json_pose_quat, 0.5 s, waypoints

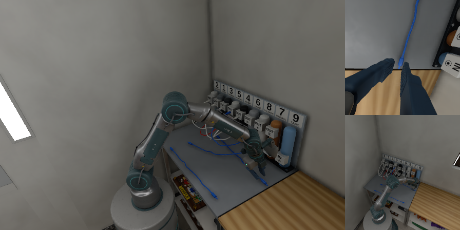R 582 -253 70, 30 -4 -95, 95 -12 30, 21. Base. Camera -55 -765 867, 33 82 -48, 89 -43 -13
{"arm": {"position": [0.582, -0.253, 0.070], "rotation": [0.115, 0.742, 0.653, 0.099], "gripper": 0.021}, "base": [0.000, 0.000, 0.000]}

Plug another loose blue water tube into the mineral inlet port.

{"arm": {"position": [0.609, -0.245, 0.018], "rotation": [0.111, 0.743, 0.653, 0.097]}}
